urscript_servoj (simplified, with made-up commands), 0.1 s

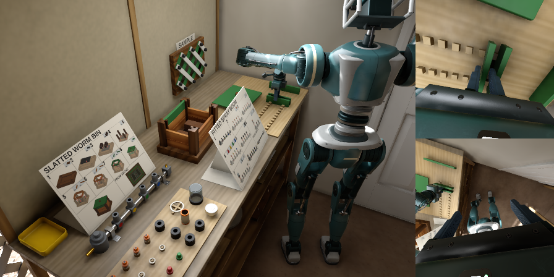R joints 143 25 -112 88 -43 96 -124, 404 -103 1332, 0 0 -100, 0 -100 0, 110. L joints 80 52 -106 104 -103 69 116, 425 247 903, 0 0 -100, 88 -48 0, 20. Torso joints 491. Base. Camera -1241 632 1835, 80 1 -59, 1 -100 -1
right: servoj([2.5035, 0.4343, -1.9597, 1.5440, -0.7523, 1.6766, -2.1566])
right: rq_move(0)
left: servoj([1.3933, 0.9138, -1.8482, 1.8174, -1.7917, 1.1981, 2.0300])
left: rq_move(209)
set_torso([0.491])
set_base([0.000, 0.000, 0.0000])

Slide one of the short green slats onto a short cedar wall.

left: servoj([1.3725, 0.9051, -1.8529, 1.8012, -1.8073, 1.1784, 2.0305])
set_base([0.000, 0.000, -0.0004])
